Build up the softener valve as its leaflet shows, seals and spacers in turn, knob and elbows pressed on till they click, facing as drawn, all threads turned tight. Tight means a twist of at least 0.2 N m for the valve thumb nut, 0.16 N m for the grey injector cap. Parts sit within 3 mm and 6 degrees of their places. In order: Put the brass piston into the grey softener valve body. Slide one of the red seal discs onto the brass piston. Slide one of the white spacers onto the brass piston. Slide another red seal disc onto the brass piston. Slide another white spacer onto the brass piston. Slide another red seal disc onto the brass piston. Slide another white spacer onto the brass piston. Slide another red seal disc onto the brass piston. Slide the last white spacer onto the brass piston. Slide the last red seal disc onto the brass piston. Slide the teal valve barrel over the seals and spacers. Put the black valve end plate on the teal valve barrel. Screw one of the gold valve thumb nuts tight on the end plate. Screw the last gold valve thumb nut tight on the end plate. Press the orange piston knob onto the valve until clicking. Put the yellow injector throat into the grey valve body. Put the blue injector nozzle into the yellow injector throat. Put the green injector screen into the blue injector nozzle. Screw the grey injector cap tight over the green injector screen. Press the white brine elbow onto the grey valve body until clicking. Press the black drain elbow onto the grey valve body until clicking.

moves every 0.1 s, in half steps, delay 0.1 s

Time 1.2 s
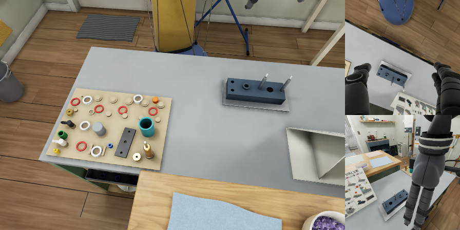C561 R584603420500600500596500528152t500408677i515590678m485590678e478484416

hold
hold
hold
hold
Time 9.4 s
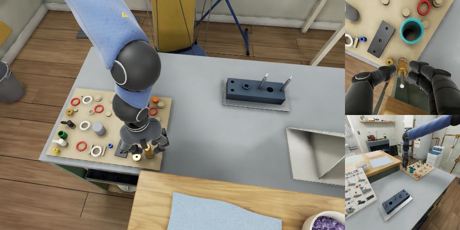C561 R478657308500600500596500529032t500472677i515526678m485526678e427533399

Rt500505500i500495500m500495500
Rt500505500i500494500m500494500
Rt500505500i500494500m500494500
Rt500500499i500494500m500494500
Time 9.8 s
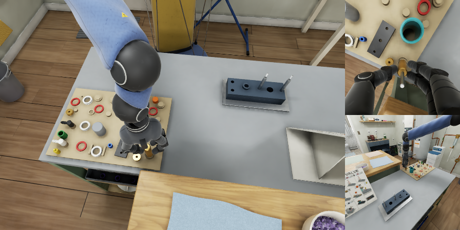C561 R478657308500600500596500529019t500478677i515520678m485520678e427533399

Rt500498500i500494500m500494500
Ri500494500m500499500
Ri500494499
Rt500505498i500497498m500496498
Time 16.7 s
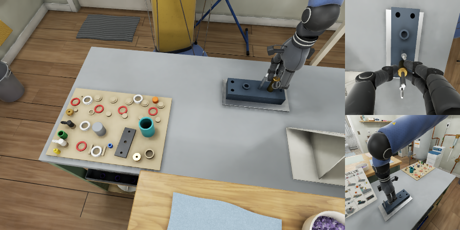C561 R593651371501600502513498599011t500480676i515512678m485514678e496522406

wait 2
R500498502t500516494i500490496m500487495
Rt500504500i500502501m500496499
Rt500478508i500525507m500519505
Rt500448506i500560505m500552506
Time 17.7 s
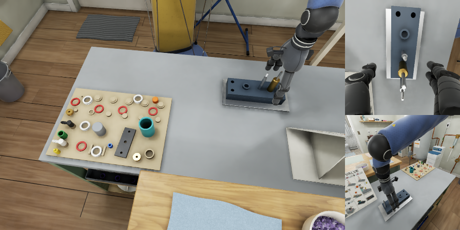C561 R593651371501600502513498599142t500415679i515579682m485579681e497522406

Rt500493497
Rt500500498i500500498m500500498
R500490502t500510499i500489499m500490499
R500478502t500512499
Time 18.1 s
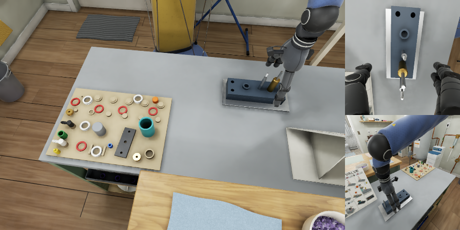C561 R593650371501600502513498599148t500413677i515584679m485583679e496522406

R500460502t500512499i500490499m500490499e502478506
R500444502500498500500t500509500i500489500m500489500e500464510
R492428502500496500500t500507500i500488500m500489500
R480426503502492500500t500506500i500488500m500488500
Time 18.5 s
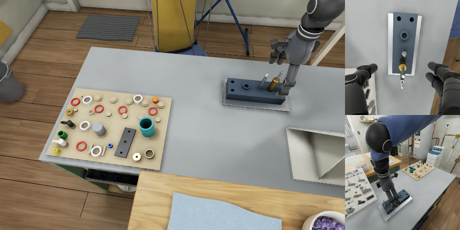C561 R592639371501600502511498599121t500427677i515570678m485570678e494513407

R460438497500484500500t500505500i500488500m500489500
R442460494500476500500t500506500i500488500m500488500
R428484494500470500500t500508500i500488500m500488500
R418502495500466500500t500509500i500488500m500488500
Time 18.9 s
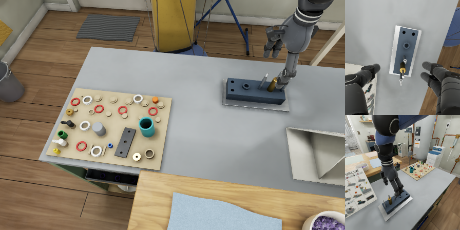C561 R580630370501600501494499600100t500434677i515556678m485556678e482505407

R416512495500464500500t500509500i500488496m500488496e440486494
R416512493500466502500t500509500i500488491m500488491e442486498
R416512493500466500500t500509500i500487485m500487485e442488498
R412516495500464500500t500509500i500488486m500488486e434498494
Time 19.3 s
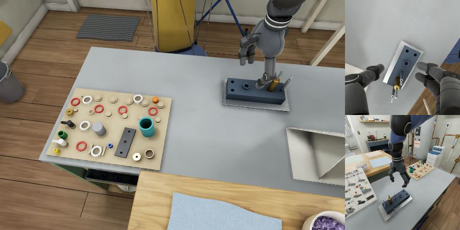C561 R561634368501600501468499595072t500445677i515540669m485540670e467501406

R414514495500464500500t500512494i500490491m500490491e424522486
R414516493500466500500t500512489i500497496m500497496
R414516491500466500500t500512486i500498499m500498499e426524492
R416514495500466502500t500512487m500499499e424528492
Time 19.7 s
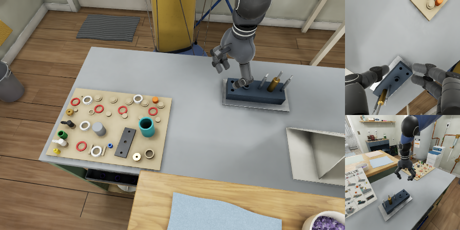C561 R541637365501600501443499582049t500460667i515531660m485531661e449503405

R416514495500466502500t500507497i500497499m500497499e426524496
R414516493498464500500t500502504i500494498m500494498e422530499
R414516493500464500500t500496503i500499500m500499500e422528503
R414514495500466500500t500500496e426534502
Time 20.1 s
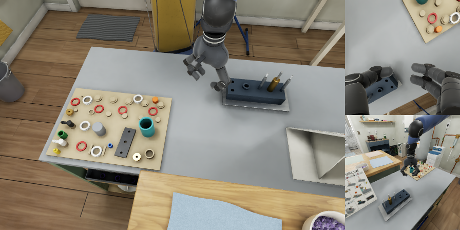C561 R522642363501600501423500564040t500465665i515527659m485527659e431508404

R414512493500466502500t500502494m500503501e424534504
R414516493498464502500t500504495e428528508
R416516495498464500500t500499499m500501500e426538510
R416514495500466500500t500502500i500501500e426534514
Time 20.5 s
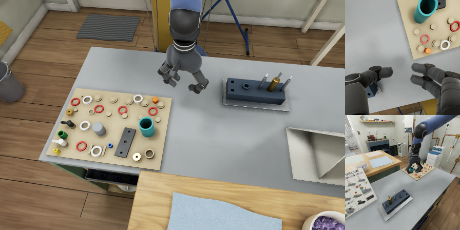C561 R503645361501600501409500541040t500467659i515529660m485530660e414515407

R414514493500466500500
R416512493498466502500e437524518
R416514493498466502500e433536518
R414516493500466502500
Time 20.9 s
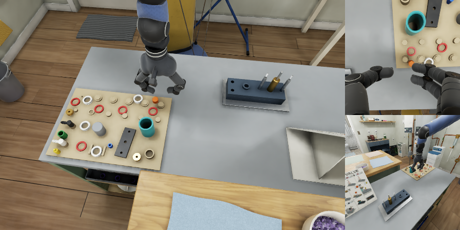C561 R484649358500600500401500515039t500469659i515530660m485530660e398520411

R414514493500464500500
R416514495500464500500
R414514495498466500500e441532526
R416514493498466502500e441538526
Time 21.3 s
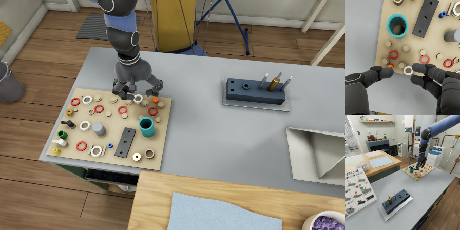C561 R464653356501600500401501488039t500469659i515530660m485530660e385524417

R422524495500468502500e455530521
R436532496500474502500e470520515
R456536497498482500500
R474534499498488500500e486534502
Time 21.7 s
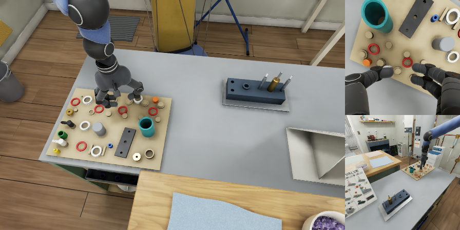C561 R450660354501600500405500468039t500469659i515530660m485530660e376528421

R486528500e492538498
R496518502e494532498
Re498520498
hold
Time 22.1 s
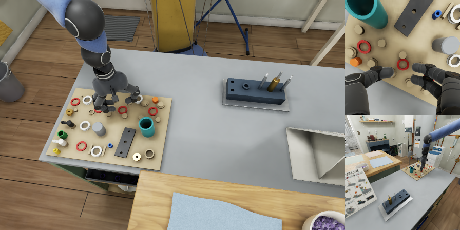C561 R448665354500600500406500466039t500469659i515530660m485530660e375534421

R502496502
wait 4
R502496502
hold
hold
hold
R500510500
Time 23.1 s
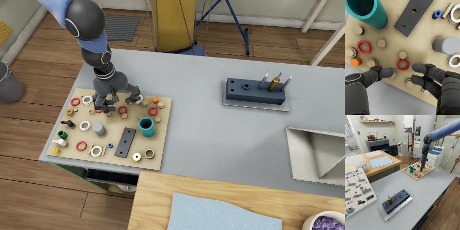C561 R448665354500600500406500466039t500469659i515530660m485530660e375534421

R500524498
R500534498
R500536500
R502528502
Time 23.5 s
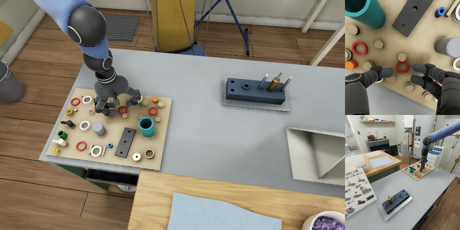C561 R448671353500600500406500466039t500469659i515530660m485530660e376538420

R502518504
R502508504
hold
Rt500499500
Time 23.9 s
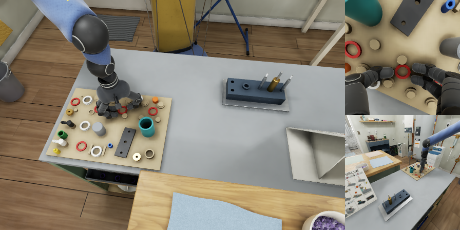C561 R448674353500600500406500466038t500469659i515530660m485530660e376539419

hold
Rt500504500i500496501m500496501
R500498504
R500494504i500496501m500496501
Rt500503500i500495500m500495500
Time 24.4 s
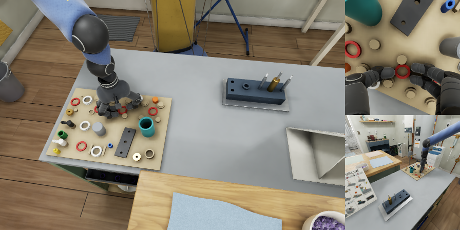C561 R448674353500600500406500466032t500473658i515527660m485527660e376539419

R502496502i500495500m500495500
Rt500503500i500495500m500495500
Rt500499500i500499500m500499500
Rt500501499i500499499m500499499
R502496502t500503498i500497498m500497498
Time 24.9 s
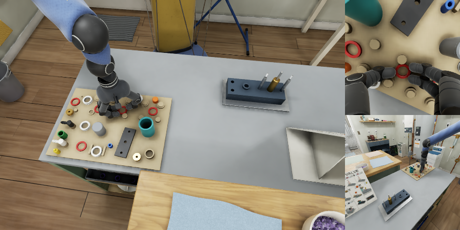C561 R448674353500600500406500466028t500473659i515524661m485524661e376539419

R502490502t500502498i500498498m500498498
R502484502t500503499i500497499m500496499
R502470504
R504456504t500504499
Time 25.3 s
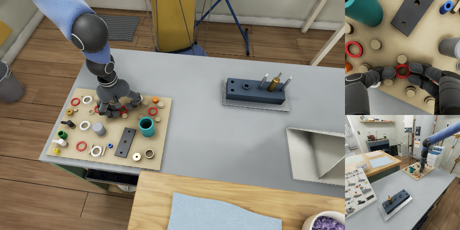C561 R448672353500600500406500466028t500473658i515523660m485523660e376538420

R516446505500506500500m500497499
R532442505500512500500e516474493
R556448506502520500500
R574456510502528502500i500497499m500496498
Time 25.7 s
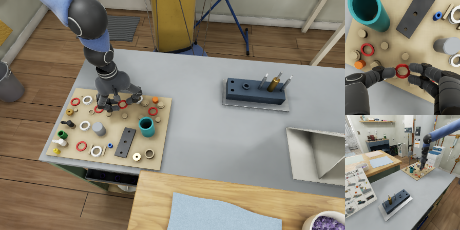C561 R453661354501600499404500472027t500473659i515523660m485523660e378532419

R584466511500534502500t500505498i500496499
R588474511500536500500
R588478511500536500500
R590476513500534500500i500496498e557494470
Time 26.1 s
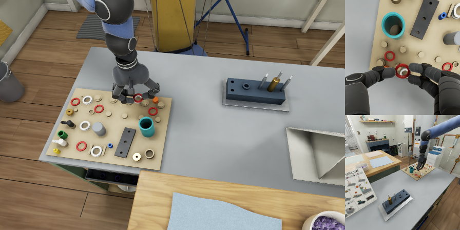C561 R471655356500600500400500498027t500473659i515523660m485523660e389531413

R590476513500534500500
R590476513500536500500
R590478513502536498500e565500472
R590478511500534498500e573474476
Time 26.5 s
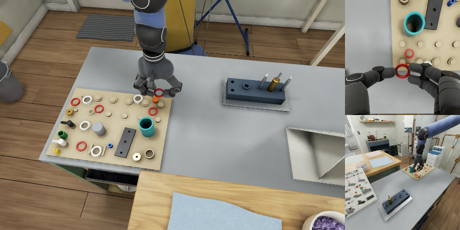C561 R491650359500600500403500525027t500473659i515523660m485523660e403529407

R588476511500534500500e575472478
R590474513500536500500e567488480
R588476511500536500500e569498480
R588478511500536500500e578474485
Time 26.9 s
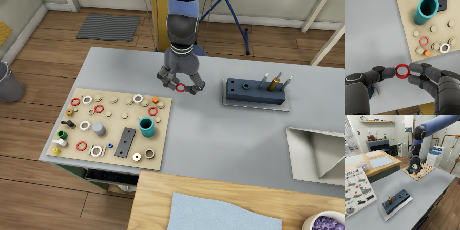C561 R510646361500600500414500550027t500473659i515523660m485523660e419524403

R590478513500534498500e580474487
R590474513498534500500
R588476513500536500500
R590478511500536498500e574502490
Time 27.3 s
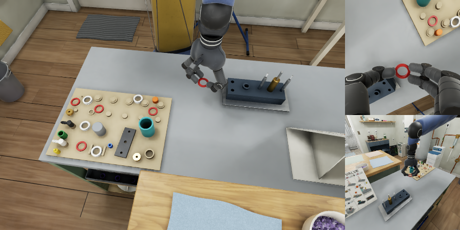C561 R530641364500600500430500572027t500473659i515523660m485523660e436521400

R590480511500534498500e582476497
R590476513498534500500e586478499
R590474513498536500500e582496497
R588478513500536500500e580506497
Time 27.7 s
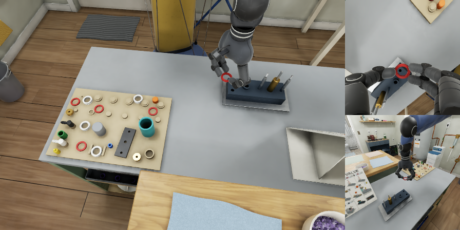C561 R550637366500600500452500588027t500473659i515523660m485523660e454517400

R588478511500534500500e586484507
R588478511498534498500e588480511
R590474513498536498500e582500507
R588478513500536500500e586500511
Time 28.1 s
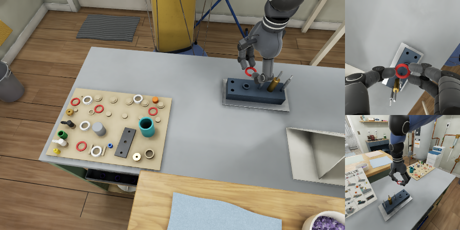C561 R569632368500600500478500598027t500473659i515523660m485523660e472514402

R586482513500534500500e593490519
R584488511498532500500e585502517
R568504510498528498500e564522508
R550522508498520498500
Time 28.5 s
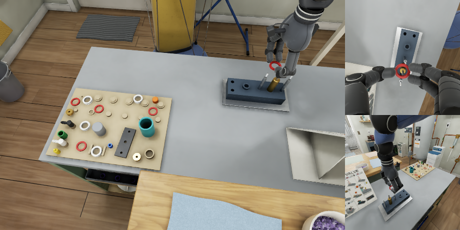C561 R588630371500600500504500600027t500473659i515523660m485523660e489513406

R528538505500512498500
R514546504i500497499
R504546502t500504499i500498499
R502540504498500500500
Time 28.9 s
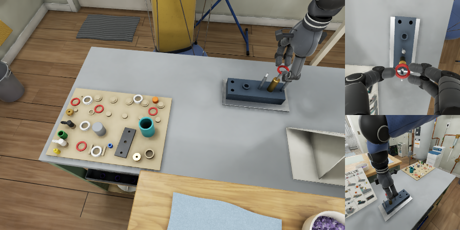C561 R593639371500600500511499599027t500473659i515523660m485523660e494521405

R502528504
R500518504t500504498
R500506502
hold
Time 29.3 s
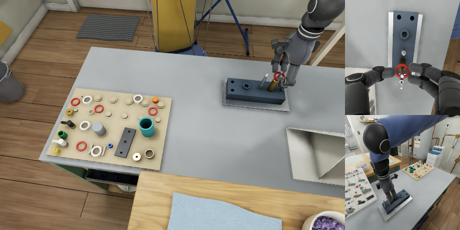C561 R593645372500600500512500599027t500473659i515523660m485523660e494524404

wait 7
R500498504
hold
hold
hold
R500502502498500502500
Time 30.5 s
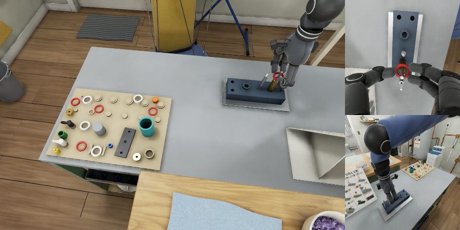C561 R593645372500600500512500599027t500473659i515523660m485523660e494524404

R500506504494500504500
R502508504492500504500
R502508504492500502500
R502510504
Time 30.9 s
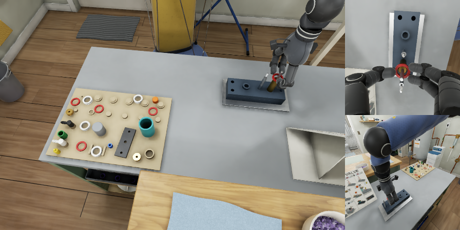C561 R593647372498600495512505599027t500473659i515523660m485523660e496524405

R500516504
R502524504
R502532502
R502536502
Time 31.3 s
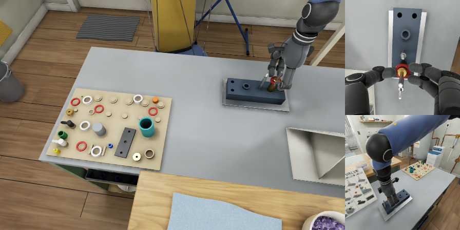C561 R593652372498600495511506599027t500473659i515523660m485523660e496528404

R500538502e516526499
R500536502
R500534504
R500526504
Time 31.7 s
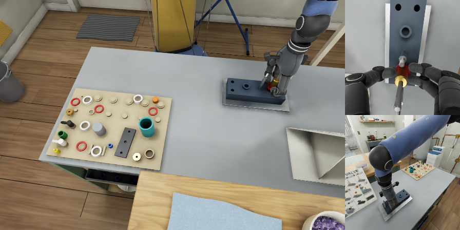C561 R593661372498600495512506599027t500473659i515523660m485523660e498532404

R500518502
R500508502
hold
hold
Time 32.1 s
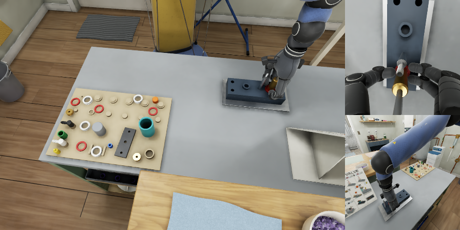C561 R593664372498600495511506599027t500473659i515522660m485523660e498534404

Rt500502499i500499500m500498500
Rt500499500i500499500m500499500
Rt500498500i500502500m500502500
R502496502t500497500i500503500m500503500
R502490502t500496500i500505500m500505500
R500478502t500496500i500506500m500506500
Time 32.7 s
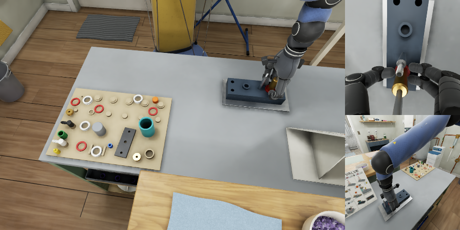C561 R593664372498600495511506599031t500471659i515524660m485525660e498534404

R500460502i500505500
R502442502t500499500
R502426502
R498418504
